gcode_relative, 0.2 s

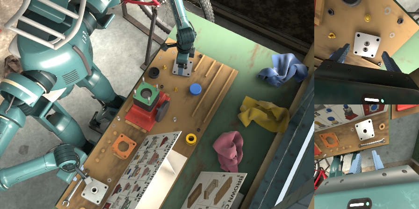R 303 -329 217, -1 0 -100, -2 -100 0, 32. L 391 329 67, -1 0 -100, -29 96 0, 96. Base. Camera 750 -527 1696, -20 35 -91, 87 48 -1

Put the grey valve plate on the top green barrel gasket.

T2 G91 G1 X1.3 Y-1.2 Z-21.3 A-0.4 B-0.4 C0.0 S96.0
